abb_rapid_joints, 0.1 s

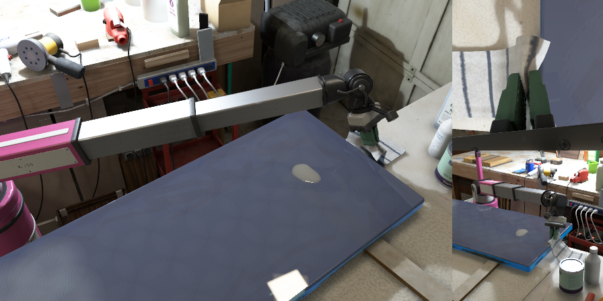R joints 20 102 322 339 -22 -82 50, 1074 -491 1007, 17 -46 -87, -94 -33 -1, 8. Camera 284 -1126 1867, 31 64 -71, 90 -43 1
MoveAbsJ [20.2,101.9,321.8,339.2,-22.1,-82.4,49.8], vmax, fine, tool0;
g_MoveTo 8.4;

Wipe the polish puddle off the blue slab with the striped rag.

MoveAbsJ [20.8,102.3,302.4,319.4,-23.2,-84.7,53.0], vmax, fine, tool0;
g_MoveTo 9.0;
